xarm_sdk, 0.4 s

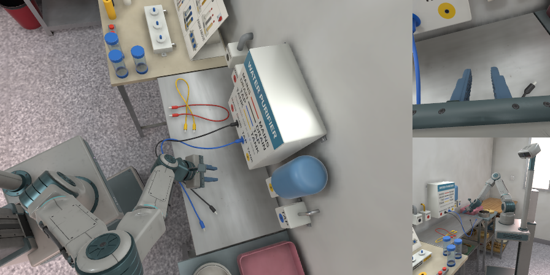R 526 -176 140, 68 -37 -63, -48 -88 -1, 30. Base. Camera 336 -258 1033, 26 23 -94, 84 -53 10
arm.set_servo_cartesian([526.2, -175.6, 139.6, -179.1, -50.8, -29.6])
arm.set_gripper_position(234)
base.move(0.0, 0.0, 0.0)

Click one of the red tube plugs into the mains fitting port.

arm.set_servo_cartesian([537.7, -133.9, 163.7, -178.8, -49.9, -11.3])
base.move(-0.1, 0.0, 0.0)
